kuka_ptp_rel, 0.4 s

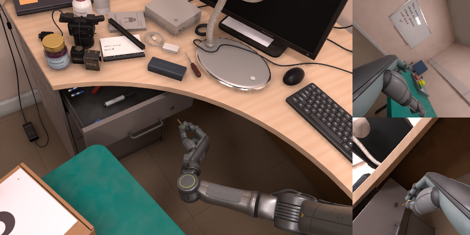R joints 9 25 61 119 74 11, 529 -745 595, 66 -73 -16, -75 -67 -1, 0, tips 18 47 148, 28 63 149, 7 63 149, -12 51 66, -27 50 60. L joints -4 15 114 -16 -17 118, 629 331 816, 84 -55 5, -54 -84 -6, 114, tips 18 13 147, 25 -124 148, 5 -124 149, -15 -125 145, -33 -123 122. Torso joints 600. Camera 490 -29 1622, 6 -59 -80, -97 -21 8

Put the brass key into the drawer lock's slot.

R: PTP_REL {A1 1.51, A2 1.46, A3 -3.87, A4 0.28, A5 -2.47, A6 1.58}
